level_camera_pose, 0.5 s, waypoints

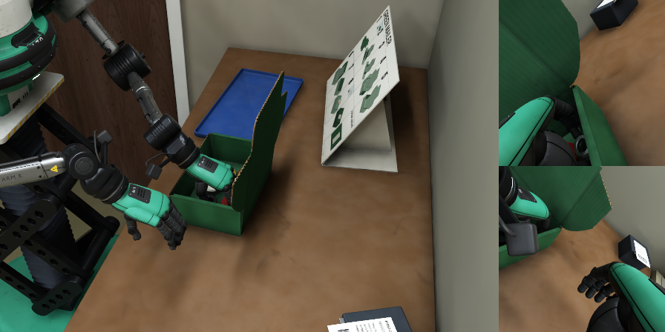R -182 757 714, -1 100 1, 100 1 2, 56, tips 15 12 125, 21 82 125, 4 82 125, -12 83 121, -27 85 110. L -65 845 871, 13 99 -4, -95 13 29, 31, tips 14 -23 124, 23 -69 125, 6 -69 125, -10 -43 56, -22 -41 51. Base. Camera 1656, 0 64 77, 100 0 0
R454689429499600501600501502056t500500500i500500500m500500500r500500500l500500500 L484711468513599496405513529031t500500500i500500500m500500500r500500500l500500500 B500500500

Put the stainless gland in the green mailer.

Rt500501500r500499500 L484714468513599496405513529016t502484496i499509498m500508497
